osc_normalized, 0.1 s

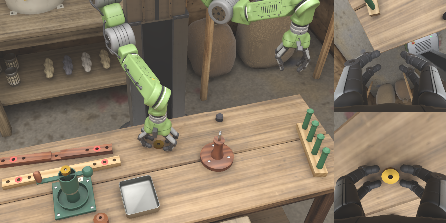R 424 -122 798, 0 0 -100, 47 88 0, 40, tips 18 -28 131, 18 28 130, -18 28 130, -18 -28 130. L 330 410 987, 6 -1 -100, -39 -92 -1, 44, tips 18 30 147, 18 -30 146, -18 -30 146, -18 30 146. Base. Camera 1383 -349 2003, -67 18 -72, 26 97 0

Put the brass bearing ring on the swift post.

[0.000, 0.000, 0.000, 0.000, 0.000, 0.000, 0.46, 0.000, 0.019, 0.000, 0.000, -0.016, 0.000, 0.000, -0.016, 0.000, 0.000, 0.016, 0.000, 0.000, 0.000, 0.000, 0.000, 0.000, 0.000, 0.29, 0.000, 0.000, 0.000, 0.000, 0.000, 0.000, 0.000, 0.000, 0.000, 0.000, 0.000, 0.000, 0.000, 0.000, 0.000]
